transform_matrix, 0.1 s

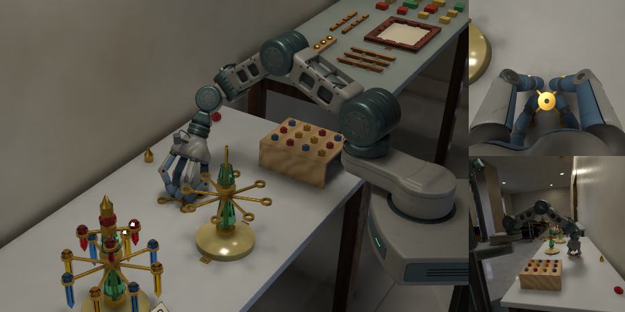R 633 -244 32, 32 50 -80, 29 -86 -42, 33, tips 0 -20 154, 18 0 152, 0 32 158, -32 0 158. Base. Camera 561 1347 1142, -4 -85 -53, -100 4 2
matrix: 0.901 0.289 0.324 0.633 0.094 -0.859 0.503 -0.244 0.424 -0.423 -0.801 0.032; gripper: 0.033; thumb: 0.000 -0.020 0.154; index: 0.018 0.000 0.152; middle: 0.000 0.032 0.158; ring: -0.032 0.000 0.158
base: 0.000 0.000 0.000

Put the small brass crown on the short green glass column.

matrix: 0.900 0.289 0.325 0.633 0.094 -0.859 0.504 -0.244 0.425 -0.423 -0.800 0.041; gripper: 0.018; index: 0.018 0.000 0.153; middle: 0.000 0.016 0.152; ring: -0.016 0.000 0.152
